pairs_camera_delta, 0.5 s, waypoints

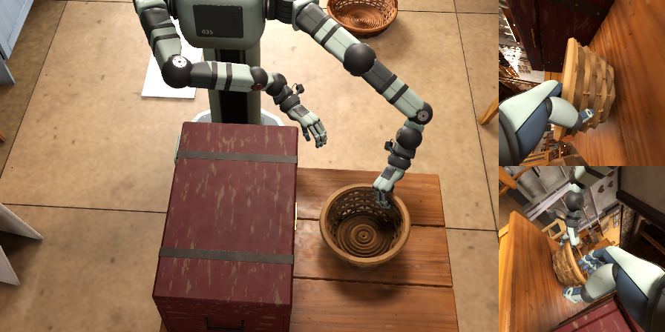R 195 -78 1694, 29 84 46, 60 21 -77, 50, tips 13 8 105, 18 71 106, 3 71 105, -10 71 102. L 392 106 1649, 20 85 49, 83 -41 38, 1, tips 16 -31 103, 17 -46 105, 4 -44 104, -10 -42 101. Camera 1521, -2 -56 -83

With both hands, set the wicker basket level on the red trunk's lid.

R: position x=+0 y=+0 z=+0 grip=+1 thumb thumb_x=+0 thumb_y=-1 thumb_z=+0 index index_x=+0 index_y=+0 index_z=+0 middle middle_x=+0 middle_y=+0 middle_z=+0 ring ring_x=+0 ring_y=+0 ring_z=+0 | L: position x=-2 y=-63 z=+42 rotation rx=+0.5 ry=+10.9 rz=+16.4 grip=-1 thumb thumb_x=+0 thumb_y=-24 thumb_z=-12 index index_x=-1 index_y=+20 index_z=-10 middle middle_x=+0 middle_y=+5 middle_z=-2 ring ring_x=+0 ring_y=+2 ring_z=-1
